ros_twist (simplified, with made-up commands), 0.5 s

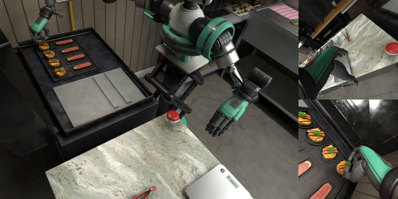R 606 -522 60, 0 0 -100, 97 26 0, 10, tips 18 28 106, 18 63 107, 7 44 68, -10 41 61, -21 40 55. L 321 495 194, 0 0 -100, -100 0 0, 96, tips 15 12 123, 21 -106 124, 4 -106 125, -13 -107 122, -28 -104 102. Base. Camera 943 668 848, -52 -46 -72, -76 64 14

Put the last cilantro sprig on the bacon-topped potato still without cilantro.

right_twist: {linear: {x: -0.003, y: -0.014, z: -0.013}, angular: {x: 0.00, y: 0.00, z: 0.00}}
right_gripper: {position: 0.008}
right_thumb: {thumb_x: 0.000, thumb_y: 0.000, thumb_z: 0.000}
right_index: {index_x: 0.000, index_y: 0.000, index_z: 0.000}
right_middle: {middle_x: 0.000, middle_y: 0.000, middle_z: 0.000}
right_ring: {ring_x: 0.000, ring_y: 0.000, ring_z: 0.000}
right_little: {little_x: 0.000, little_y: 0.000, little_z: 0.000}
left_twist: {linear: {x: 0.000, y: 0.000, z: 0.000}, angular: {x: 0.00, y: 0.00, z: 0.00}}
left_gripper: {position: 0.096}
left_thumb: {thumb_x: 0.000, thumb_y: 0.000, thumb_z: 0.000}
left_index: {index_x: 0.000, index_y: 0.000, index_z: 0.000}
left_middle: {middle_x: 0.000, middle_y: 0.000, middle_z: 0.000}
left_ring: {ring_x: 0.000, ring_y: 0.000, ring_z: 0.000}
left_little: {little_x: 0.000, little_y: 0.000, little_z: 0.000}
cmd_vel: {linear: {x: 0.000, y: 0.000}, angular: {z: 0.000}}
